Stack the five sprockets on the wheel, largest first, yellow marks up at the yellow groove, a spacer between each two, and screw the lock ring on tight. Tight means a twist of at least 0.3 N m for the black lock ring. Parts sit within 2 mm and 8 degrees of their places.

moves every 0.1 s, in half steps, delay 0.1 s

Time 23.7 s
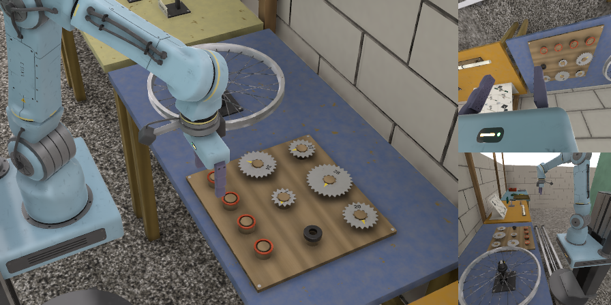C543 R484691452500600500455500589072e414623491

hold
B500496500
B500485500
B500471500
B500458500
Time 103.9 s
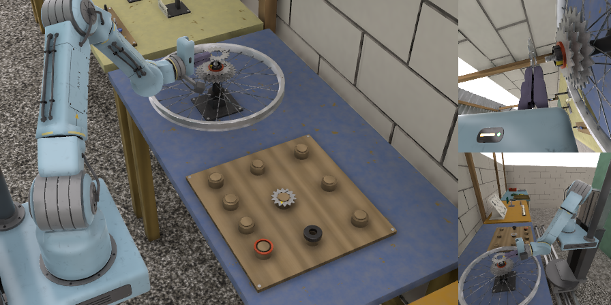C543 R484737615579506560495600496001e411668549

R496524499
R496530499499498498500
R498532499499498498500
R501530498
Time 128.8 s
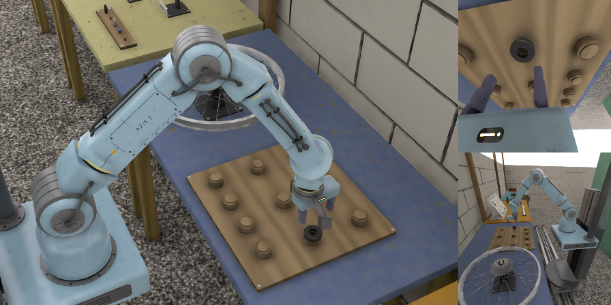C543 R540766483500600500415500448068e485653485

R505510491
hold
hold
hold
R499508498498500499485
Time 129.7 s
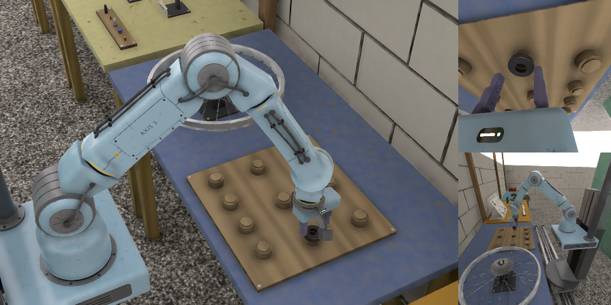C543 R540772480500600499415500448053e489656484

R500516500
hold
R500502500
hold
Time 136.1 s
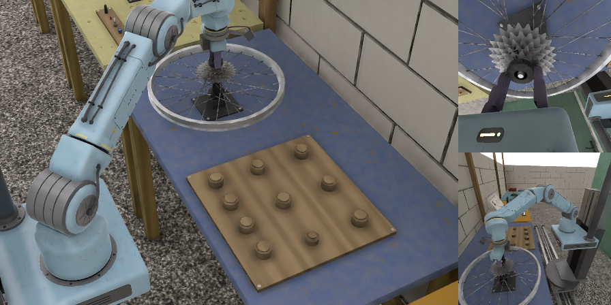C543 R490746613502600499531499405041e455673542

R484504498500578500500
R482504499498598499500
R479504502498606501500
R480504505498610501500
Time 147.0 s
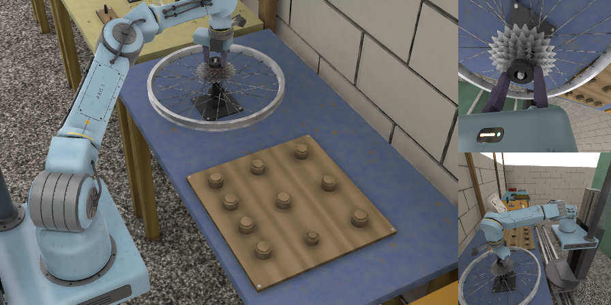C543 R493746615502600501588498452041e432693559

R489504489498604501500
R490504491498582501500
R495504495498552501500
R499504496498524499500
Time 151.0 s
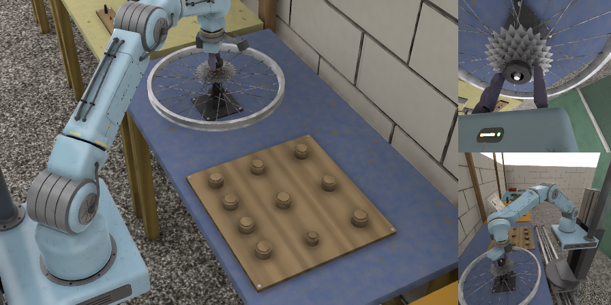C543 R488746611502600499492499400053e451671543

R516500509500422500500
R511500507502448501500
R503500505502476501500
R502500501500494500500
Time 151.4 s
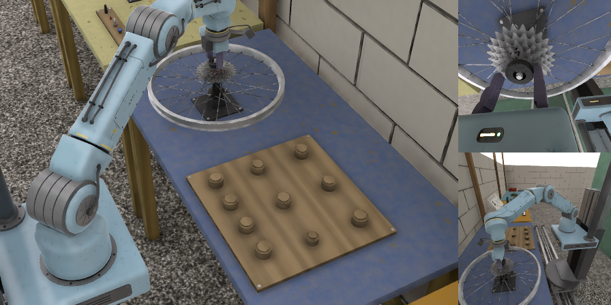C543 R491746613502600500549499413053e456674542

hold
hold
R498500501500502500460
R496500501500504500460
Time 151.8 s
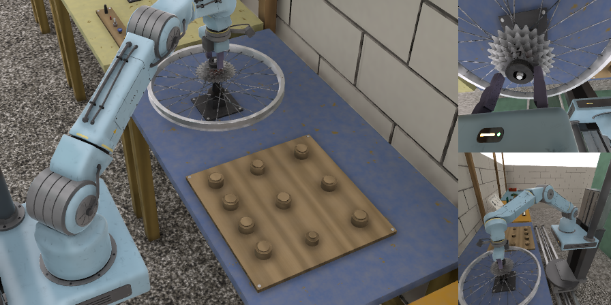C543 R491746613502600500551499414053e456674542

R494500500500524500460
R490500497500550500460
R486500496498576499490
R482500497498596501490
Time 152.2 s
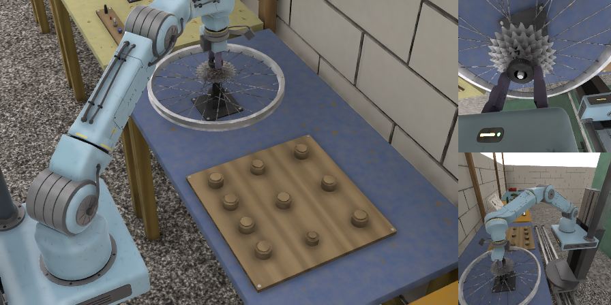C543 R490746613502600499534499406041e455673542

R482500499498602501490
R481500501498606501500e465502515
R482502504498606501500
R482502505498610501500
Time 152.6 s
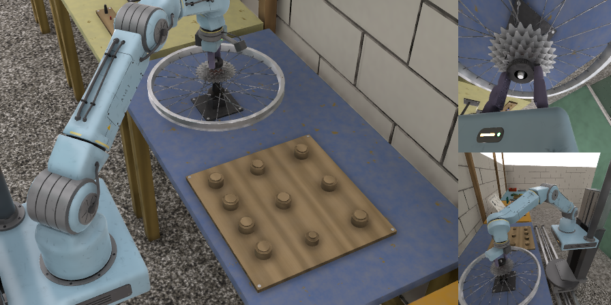C543 R486746613501600499461499408041e449672545

R485502508497610503500
R487502511497610503500
R491502512497612503500
R492502512496614505500
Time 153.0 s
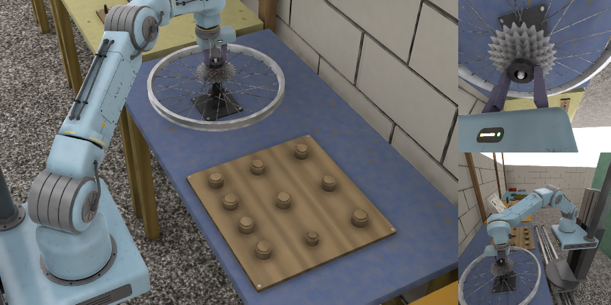C543 R484746617501600499406500465041e443675548

R496502514496614505500
R501502513498612506500
R503502511498612506500e497536518
R506502508500614506500e500532516
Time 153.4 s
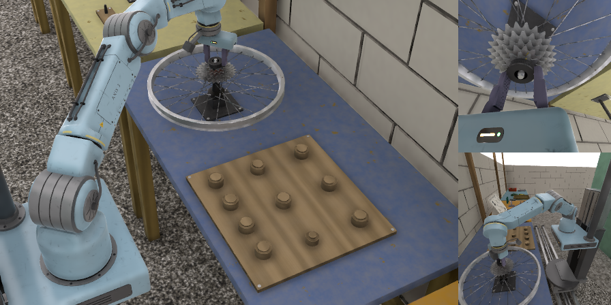C543 R485746621500600500411501546041e441682552

R509502506500614506500
R510502503500612506500
R512502501502614507500
R511504497503612505500
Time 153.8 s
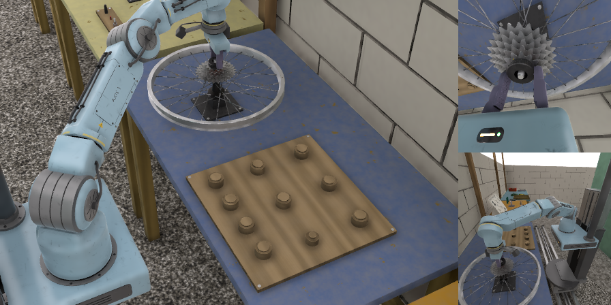C543 R488746623500600500474500597041e442690555

R512504495501612502500
R510504492501610502500
R509504490501610502500
R508504488501612502500e476502506
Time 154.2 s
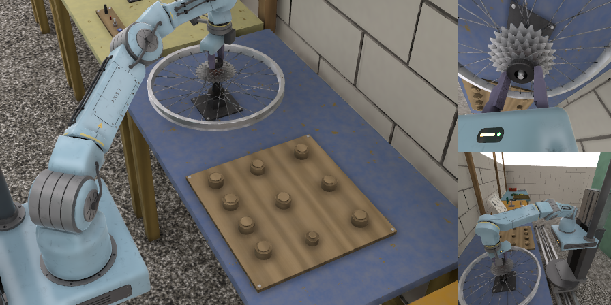C543 R492746622500600501554499584041e443692556

R506504485501610502500
R503504482500614500500
R499506481499614502500
R496506482499616502500
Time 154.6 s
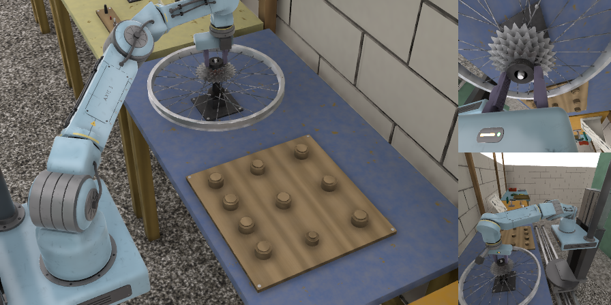C543 R494746618502600502599498515041e438692557

R493506481499618502500
R492506485499602502500e468516512
R492506490499580502500
R494506492499568502500
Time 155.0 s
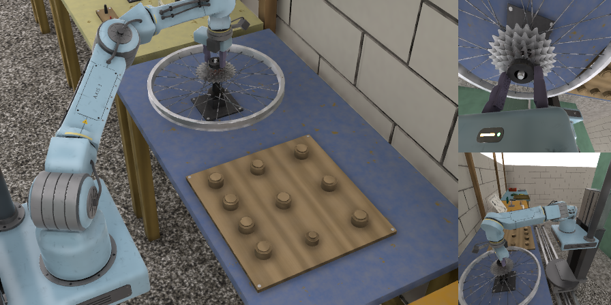C543 R492746614503600500579498438041e431693559

R494506492499566502500
R494506492499566502500
R491506494499566502500
R495506495499548502500
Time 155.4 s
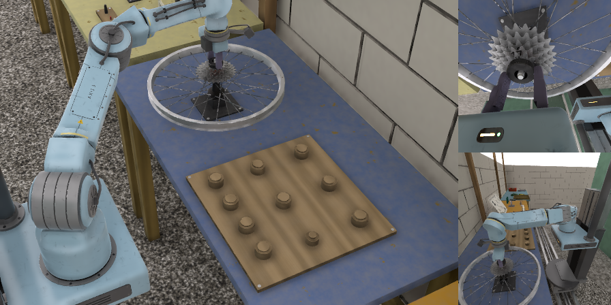C543 R490746613502600500543499410041e427696560

R499506496500526500500
hold
hold
R503506497500508500519
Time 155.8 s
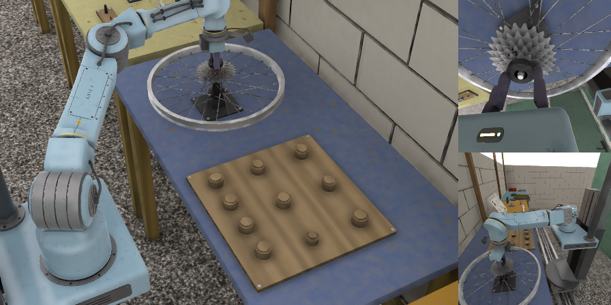C543 R489746613502600499525499403041e425697561

hold
hold
R500502500
R499498498
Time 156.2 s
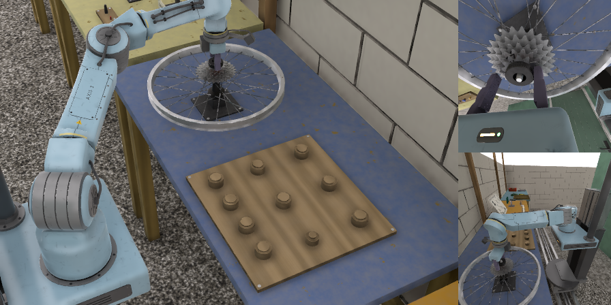C543 R490746613502600499522499403060e425697561

R501494498
R501486498
R499472496
R496456491
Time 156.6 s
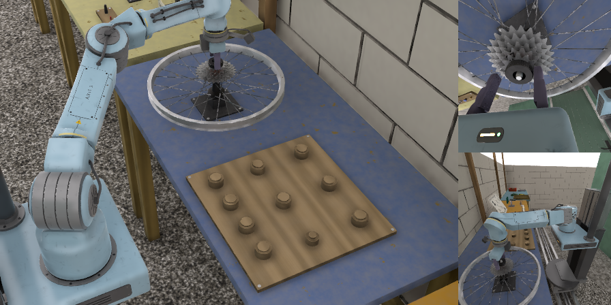C543 R490744612502600499522499402060e425695561

R493442486
R489438480
R486440475
R488448476
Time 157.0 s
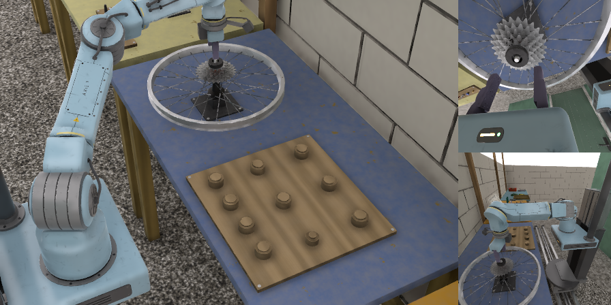C543 R488734609502600499521499402060e423688559

R492466483e489482495
R494482492498500501500
hold
R501498498
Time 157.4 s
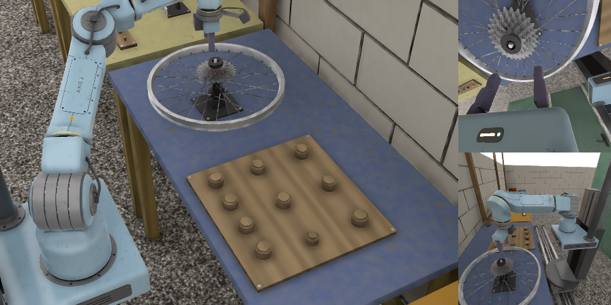C543 R486725606502600499521499402060e420683557

hold
hold
hold
hold
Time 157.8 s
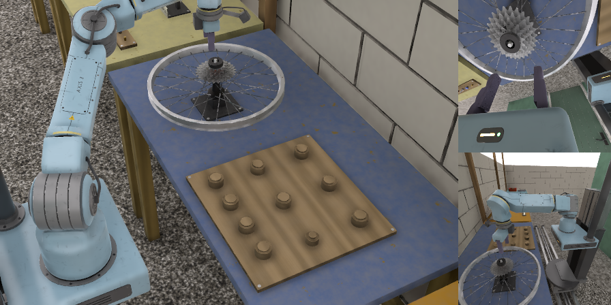C543 R486725605502600499521498402060e420683557

hold
hold
hold
hold
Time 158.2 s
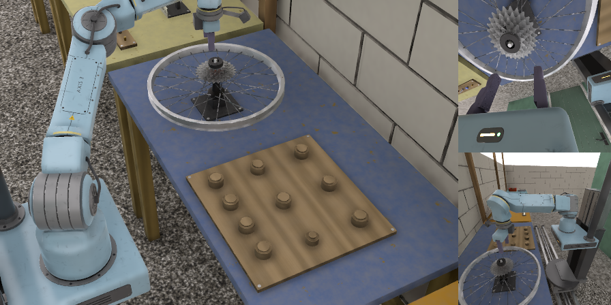C543 R486725605502600499521498402060e420683557

done
